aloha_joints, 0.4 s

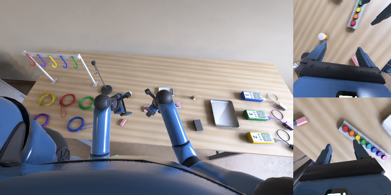R joints -32 8 106 8 -101 152, 440 46 84, 12 24 -96, 89 -46 0, 67. L joints 9 -13 131 18 -93 112, 428 199 121, 45 -24 -86, -83 -47 -30, 94. Torso joints 693. Camera 97 13 803, 51 10 -85, 19 -98 0
[0.155, -0.232, 2.295, 0.317, -1.617, 1.952, 1.00, -0.561, 0.141, 1.854, 0.136, -1.758, 2.648, 0.72, 0.693]

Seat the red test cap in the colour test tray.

[0.154, -0.232, 2.295, 0.316, -1.616, 1.952, 1.00, -0.507, -0.032, 2.162, 0.149, -1.909, 2.618, 1.00, 0.693]
